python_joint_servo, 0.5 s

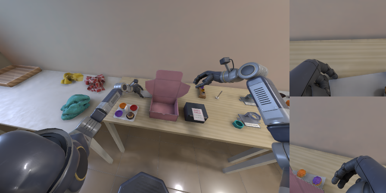R joints 33 77 -56 62 82 -68 23, 664 -133 215, -8 57 -82, 99 13 0, 26, tips 15 26 124, 23 67 125, 6 67 125, -10 40 66, -21 39 59. L joints 39 50 -52 58 57 -45 26, 694 237 12, 19 -59 -79, -95 -31 0, 54, tips 18 1 125, 16 -93 126, 6 -44 71, -10 -40 63, -21 -39 57. Torso joints 513. Base. Camera 111 25 578, 68 22 -70, 31 -95 0
right.servo_j([0.582, 1.344, -0.975, 1.084, 1.426, -1.181, 0.405])
right.gripper.move(0.026)
right.move_thumb(0.015, 0.026, 0.124)
right.move_index(0.023, 0.067, 0.125)
right.move_middle(0.006, 0.067, 0.125)
right.move_ring(-0.010, 0.040, 0.066)
right.move_little(-0.021, 0.039, 0.059)
left.servo_j([0.683, 0.875, -0.908, 1.016, 0.998, -0.793, 0.462])
left.gripper.move(0.054)
left.move_thumb(0.018, 0.001, 0.125)
left.move_index(0.016, -0.093, 0.126)
left.move_middle(0.006, -0.044, 0.071)
left.move_ring(-0.010, -0.040, 0.063)
left.move_little(-0.021, -0.039, 0.057)
torso.move(0.513)
base.move(0.000, 0.000, 0.000)

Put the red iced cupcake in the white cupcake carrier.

right.servo_j([0.578, 1.346, -0.975, 1.079, 1.426, -1.181, 0.404])
right.move_middle(0.006, 0.066, 0.125)
right.move_little(-0.021, 0.039, 0.060)
left.servo_j([0.612, 1.030, -0.954, 0.859, 0.871, -0.868, 0.472])
left.gripper.move(0.034)
left.move_thumb(0.015, -0.009, 0.125)
left.move_index(0.015, -0.083, 0.126)
left.move_middle(0.006, -0.044, 0.066)
left.move_ring(-0.010, -0.041, 0.059)
left.move_little(-0.021, -0.041, 0.053)
base.move(0.000, 0.000, -0.001)
